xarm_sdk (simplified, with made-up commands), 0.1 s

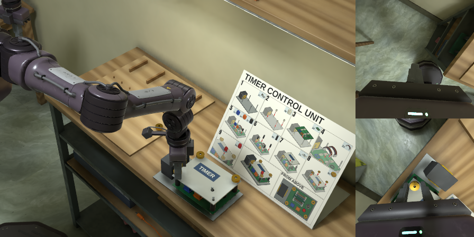R 248 -575 87, 0 0 -100, 90 44 0, 32. L 553 248 135, 0 0 -100, 0 -100 0, 0. Base. Camera -771 -1091 1307, 67 34 -66, 45 -89 0
right.set_servo_cartesian([247.5, -574.5, 87.4, -179.7, 0.1, 116.2])
right.set_gripper_position(248)
left.set_servo_cartesian([553.3, 248.5, 135.0, -180.0, -0.1, -0.1])
left.set_gripper_position(0)
base.move(0.0, 0.0, 0.0)

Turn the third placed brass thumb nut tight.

right.set_servo_cartesian([247.2, -574.3, 87.4, -179.7, 0.0, 143.2])
left.set_servo_cartesian([553.3, 248.3, 135.5, -180.0, -0.1, -0.1])
left.set_gripper_position(1)
